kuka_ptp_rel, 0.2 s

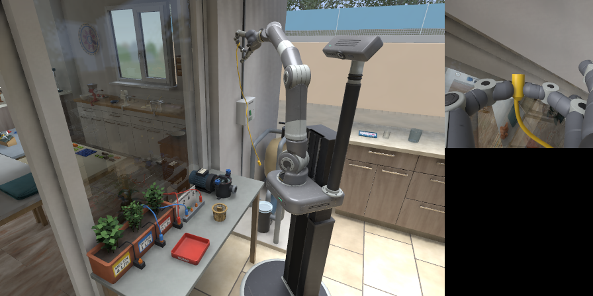R joints 58 2 -41 67 -116 -58 -59, 130 -637 954, 43 -87 -24, -55 -4 -84, 10, tips 0 -18 157, 30 94 176, 0 15 160, -30 94 177. Torso joints 868. Base. Camera 695 963 1018, -25 -88 -41, -96 28 -1

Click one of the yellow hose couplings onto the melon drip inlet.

PTP_REL {A1 0.32, A2 0.32, A3 -0.40, A4 -4.11, A5 2.15, A6 -0.56, A7 3.15}
GRIP(0.0)
